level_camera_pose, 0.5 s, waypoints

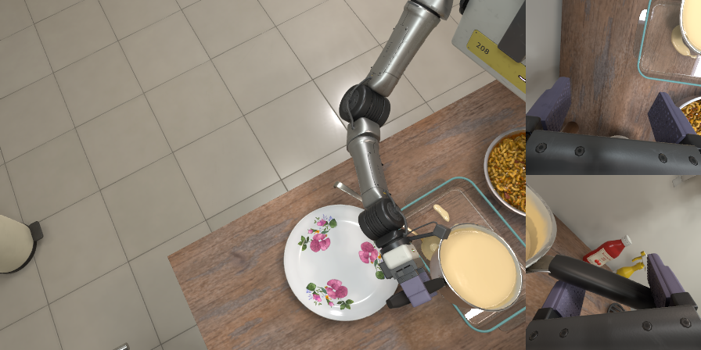R 218 951 92, 40 4 -92, -37 -91 -20, 75. L 591 894 81, -25 93 -27, -46 14 88, 94. Camera 1178, -11 93 36, 99 11 0
R554738273540504408463409480075 L648724270475593473454514588094

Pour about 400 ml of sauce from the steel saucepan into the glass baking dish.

R560727275540504408477404486072 L648723270475593472454514588094
